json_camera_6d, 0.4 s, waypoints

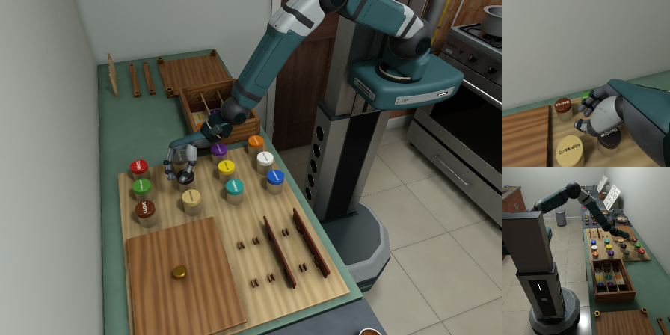R -201 25 904, -23 97 5, -94 -24 23, 15, tips 15 31 124, 24 62 126, 7 62 126. Base. Camera 767, 1 -72 -70
{"arm": {"position": [-0.201, 0.025, 0.904], "rotation": [-0.239, -0.009, -0.971, -0.943, -0.238, 0.234], "gripper": 0.015, "thumb": [0.015, 0.031, 0.124], "index": [0.024, 0.062, 0.126], "middle": [0.007, 0.062, 0.126]}, "base": [0.000, 0.000, 0.000]}

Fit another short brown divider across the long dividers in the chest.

{"arm": {"position": [-0.201, 0.026, 0.903], "rotation": [-0.240, -0.008, -0.971, -0.942, -0.240, 0.234], "gripper": 0.015, "thumb": [0.015, 0.031, 0.125], "index": [0.024, 0.062, 0.126], "middle": [0.007, 0.062, 0.126]}, "base": [-0.060, -0.007, 0.250]}
